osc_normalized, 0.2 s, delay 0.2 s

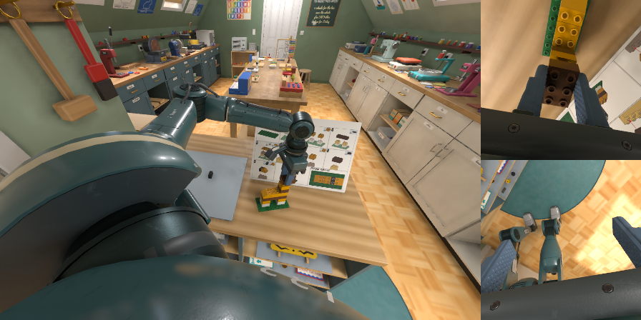R 379 -263 316, 0 0 -100, 0 -100 0, 110. L 455 260 150, -1 0 -100, 50 87 0, 30. Base. Head 50 41. Camera 83 65 575, 48 58 -66, 77 -64 0

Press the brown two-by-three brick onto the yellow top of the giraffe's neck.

[0.000, 0.000, 0.000, 0.000, 0.000, 0.000, -1.00, 0.000, 0.000, -0.045, 0.000, 0.000, 0.000, 1.00, 0.000, 0.000, 0.000, 0.000, 0.000]
